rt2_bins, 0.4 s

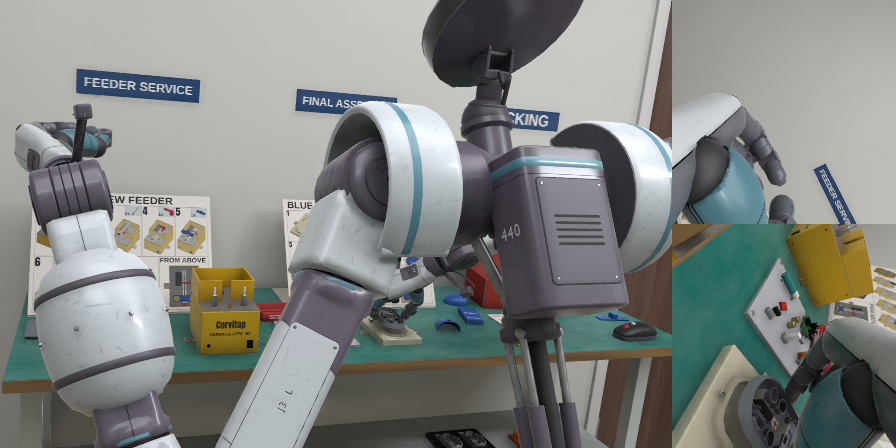R 654 -159 53, 56 -12 -82, 18 98 -3, 34, tips 20 20 153, 22 93 155, 9 56 79. L 377 549 468, 81 -56 17, -56 -83 -1, 3, tips 24 -41 133, 27 -75 136, 9 -54 93. Base. Camera -741 604 563, 90 -39 -19, -38 -92 9

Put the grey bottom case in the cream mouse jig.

0 127 125 128 126 128 149 214 128 128 128 128 128 128 128 128 128 128 128 128 128 128 128 248 128 128 128 128 128 128 128 128 128 128 128 128
